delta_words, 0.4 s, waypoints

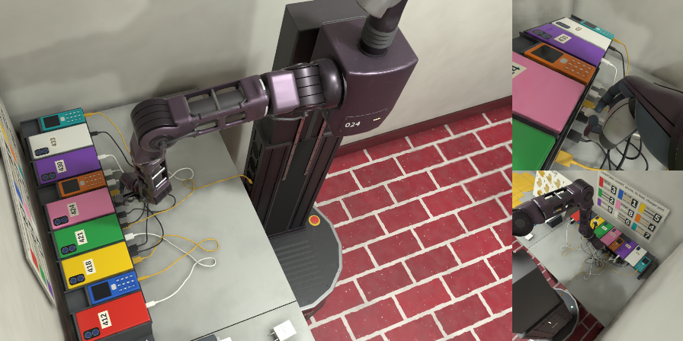R -191 1355 734, -30 94 -15, -34 4 94, 3, tips 17 28 91, 15 47 92, 6 38 52, -8 36 47, -18 35 43. Base. Camera 1450, 11 84 53, 99 -12 0

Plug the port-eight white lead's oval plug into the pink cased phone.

R left 2 ccw 6 tipleft 3 close 3t501506497i501494496m500500500r500499500l501499500 B500500500
